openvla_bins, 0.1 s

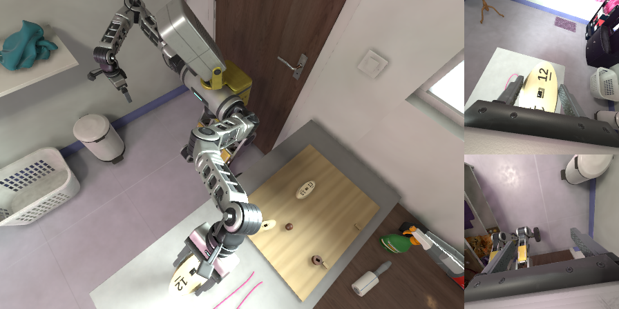R -526 -299 1080, -8 45 89, -66 -69 30, 110. L -98 279 518, -57 74 37, -69 -67 29, 70. Base. Camera 1827, 8 -45 -89

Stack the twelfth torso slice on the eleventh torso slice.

128 128 128 128 128 128 255 127 130 132 129 130 129 139 128 128 128
